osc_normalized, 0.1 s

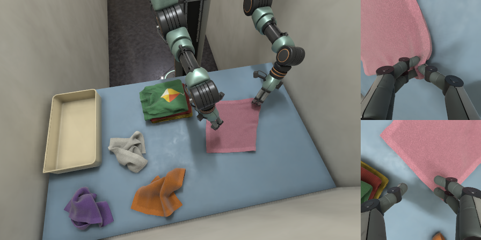R 574 -93 108, -4 22 -97, 83 54 9, 45, tips 0 -32 146, 12 30 147, -12 31 147. L 510 174 52, 25 -27 -93, -65 67 -36, 0, tips 0 3 145, 12 -9 148, -12 -10 146. Base. Camera 827 -271 760, -39 9 -92, 22 98 0

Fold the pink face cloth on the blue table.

[0.000, 0.000, 0.000, 0.000, 0.000, 0.000, 0.28, 0.000, 0.000, 0.000, 0.000, 0.000, 0.000, 0.000, 0.000, 0.000, 0.030, -0.014, -0.005, 0.000, 0.000, 0.000, 1.00, 0.000, 0.000, 0.000, 0.000, 0.000, 0.000, 0.000, 0.000, 0.000, -0.034, 0.021, -0.003]
